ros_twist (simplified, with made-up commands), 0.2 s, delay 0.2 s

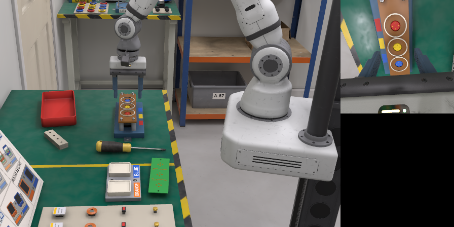R 491 -15 101, 1 0 -100, 96 27 1, 66. Base. Camera 135 1241 691, 15 -88 -45, -98 -19 4

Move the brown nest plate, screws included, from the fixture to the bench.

twist: {linear: {x: 0.002, y: -0.002, z: -0.106}, angular: {x: 0.00, y: 0.00, z: 0.00}}
gripper: {position: 0.066}
cmd_vel: {linear: {x: 0.000, y: 0.000}, angular: {z: 0.00}}
